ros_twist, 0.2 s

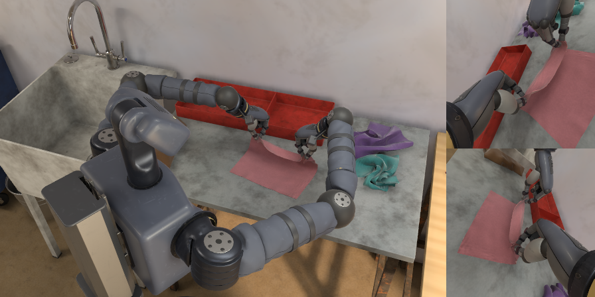R 614 17 84, 1 -2 -100, -6 100 -2, 0, tips 16 41 123, 18 55 124, 6 45 62, -10 43 56, -22 42 51. L 561 187 87, -1 1 -100, -98 18 1, 0, tips 15 -40 123, 16 -55 124, 6 -45 63, -10 -43 56, -22 -42 51. Base. Camera -229 -694 1141, 43 59 -68, 77 -63 -6

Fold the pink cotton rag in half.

right_twist: {linear: {x: -0.058, y: -0.006, z: -0.007}, angular: {x: 0.02, y: 0.00, z: 0.18}}
right_gripper: {position: 0.000}
right_thumb: {thumb_x: 0.000, thumb_y: 0.000, thumb_z: 0.000}
right_index: {index_x: 0.000, index_y: 0.000, index_z: 0.000}
right_middle: {middle_x: 0.000, middle_y: 0.000, middle_z: 0.000}
right_ring: {ring_x: 0.000, ring_y: 0.000, ring_z: 0.000}
right_little: {little_x: 0.000, little_y: 0.000, little_z: 0.000}
left_twist: {linear: {x: -0.047, y: -0.008, z: -0.008}, angular: {x: 0.00, y: 0.01, z: -0.22}}
left_gripper: {position: 0.000}
left_thumb: {thumb_x: 0.000, thumb_y: 0.000, thumb_z: 0.000}
left_index: {index_x: 0.000, index_y: 0.000, index_z: 0.000}
left_middle: {middle_x: 0.000, middle_y: 0.000, middle_z: 0.000}
left_ring: {ring_x: 0.000, ring_y: 0.000, ring_z: 0.000}
left_little: {little_x: 0.000, little_y: 0.000, little_z: 0.000}
cmd_vel: {linear: {x: 0.000, y: 0.000}, angular: {z: 0.00}}
